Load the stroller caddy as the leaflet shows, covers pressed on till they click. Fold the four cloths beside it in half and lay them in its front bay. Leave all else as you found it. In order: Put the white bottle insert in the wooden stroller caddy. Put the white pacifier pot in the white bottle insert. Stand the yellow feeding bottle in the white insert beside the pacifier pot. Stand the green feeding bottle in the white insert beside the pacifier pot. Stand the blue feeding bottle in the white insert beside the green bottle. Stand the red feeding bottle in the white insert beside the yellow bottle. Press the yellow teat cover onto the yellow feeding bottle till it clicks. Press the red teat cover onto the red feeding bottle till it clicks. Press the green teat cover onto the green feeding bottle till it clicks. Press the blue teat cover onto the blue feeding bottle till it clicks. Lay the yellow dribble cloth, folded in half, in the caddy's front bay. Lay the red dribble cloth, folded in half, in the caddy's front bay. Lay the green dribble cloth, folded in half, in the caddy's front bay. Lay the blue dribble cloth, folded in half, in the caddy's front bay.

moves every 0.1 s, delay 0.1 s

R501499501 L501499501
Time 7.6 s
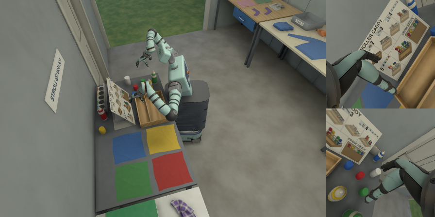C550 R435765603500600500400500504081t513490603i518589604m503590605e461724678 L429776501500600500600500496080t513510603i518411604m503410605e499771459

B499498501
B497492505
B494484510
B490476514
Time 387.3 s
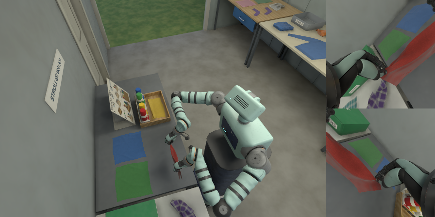C550 R496785407500600500403500476000t513540601i517545604m504545604e512752487 L507785361500600500597500524000t514465603i519453605m504455604e558757299

R501497501 L501497500
R501495501 L501496500
R501494501 L501496499499499500500
R501495501 L502496499
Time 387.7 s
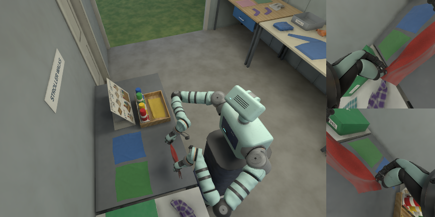C550 R496784407500600500403500476000t513540601i517545604m504545604e512751487 L507784361500600500597500524000t514465603i519453605m504455604e558756299

R502495501 L502496499
R502495501
L501497500
R501498501
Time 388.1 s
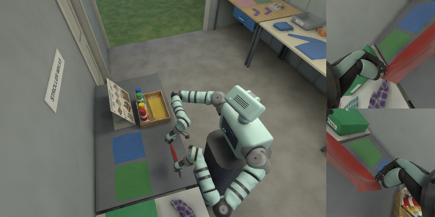C550 R496782408500600500403500476000t513540601i517545604m504545604e512750487 L508783360500600500597500525000t514465603i519453605m504455604e558756298

hold
hold
hold
hold
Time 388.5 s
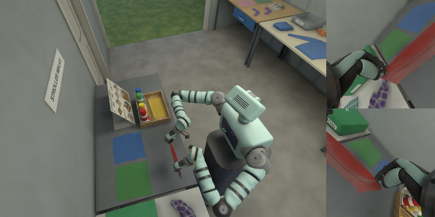C550 R496782408500600500403500476000t513540601i517545604m504545604e512750487 L507783360500600500597500525000t514465603i519453605m504455604e558755298

hold
hold
hold
hold
B500499500
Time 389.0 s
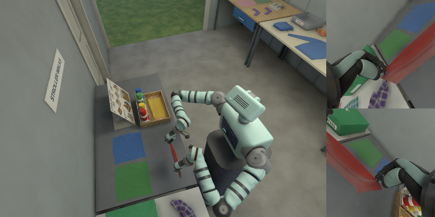C550 R496782408500600500403500476000t513540601i517545604m504545604e512750487 L508783360500600500597500525000t514465603i519453605m504455604e558755298

B500495500
B500488500
B499480499
B499473499
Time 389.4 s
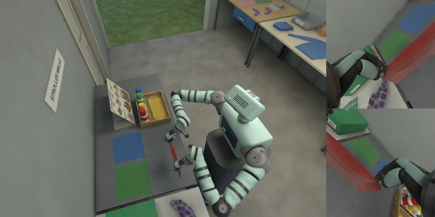C550 R495782412500600501403500476000t513540601i517545604m504545604e511750493 L506783364500600500597500525000t514465603i519453605m504455604e556755304

B499467499
B498461499
B498455499
B498449499
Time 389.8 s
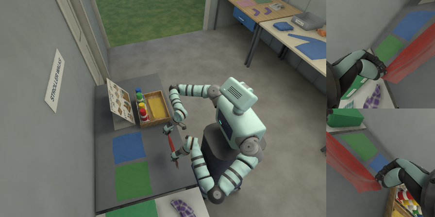C550 R491782430500600500403500476000t513540601i517545604m504545604e507750510 L503783382500600500597500524000t514465603i519453605m504455604e552755321

B498444499
B498440498
B498437498
B497434498
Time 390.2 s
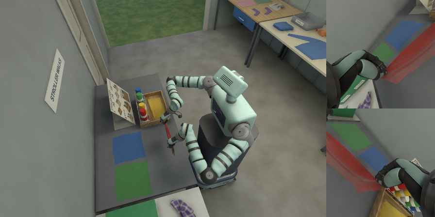C550 R485782457500600500403500477000t513540601i517545604m504545604e502750536 L497783409500600500597500524000t514465603i519453605m504455604e546755347

B497432498
B497431498
B497430498
B498430499
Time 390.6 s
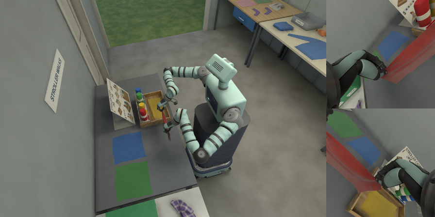C550 R480782484500600500403500477000t513540601i517545604m504545604e498750559 L491783436500600500597500523000t514465603i519453605m504455604e541755369

B498431499
B497432498
B497435498
B498439498
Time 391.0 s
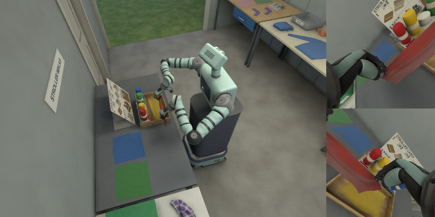C550 R473782515500600500403500478000t513540601i517545604m504545604e492750590 L484783467500600499597500523000t514465603i519453605m504455604e534755400

B498443498
B498447499
B498452499
B498457499
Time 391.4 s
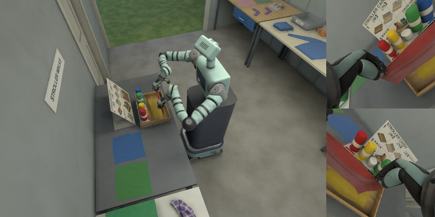C550 R469782540500600500402500478000t513540601i517545604m504545604e487750616 L479783492500600499597500523000t514465603i519453605m504455604e529755426

R502498498 B499463499
B499470499
B499476500
B499483500
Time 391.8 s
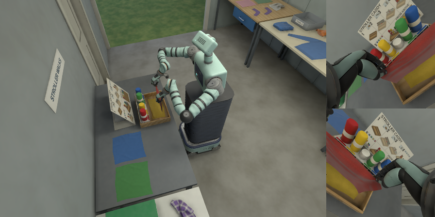C550 R466782555500600500402500478000t513540601i517545604m504545604e484750635 L476783507500600500597500522000t514465603i519453605m504455604e524756445

B500491499
hold
hold
hold
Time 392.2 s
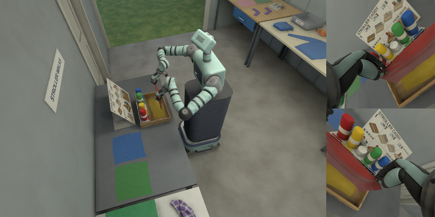C550 R465782558500600500402500479000t513540601i517545604m504545604e483750638 L476783510500600500598500522000t514465603i519453605m504455604e523755448

hold
hold
hold
hold
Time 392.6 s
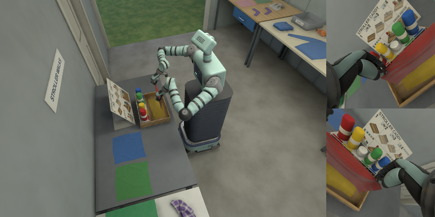C550 R465782558500600500402500479000t513540601i517545604m504545604e483750638 L475783511500600500598500522000t514465603i519453605m504455604e523755448

hold
hold
hold
hold
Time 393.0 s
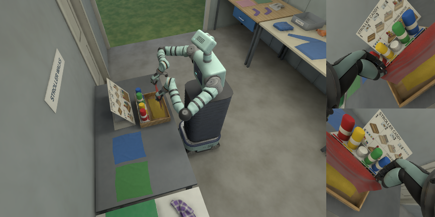C550 R465782558500600500402500479000t513540601i517545604m504545604e483750638 L476783510500600500598500522000t514465603i519453605m504455604e523755448

R503507502500499500500 L505506502
R506514502 L509514502500499500500
R508516501500498500500 L511516502
R508516501 L511516502500499500500
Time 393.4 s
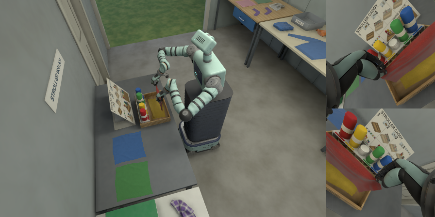C550 R467786558500600500403500477000t513540601i517545604m504545604e484752638 L478787510500600500597500523000t514465603i519453605m504455604e524757447

R506514502 L509515503
R506512503 L506512503
R506512503 L506512503
R506512503 L506512503
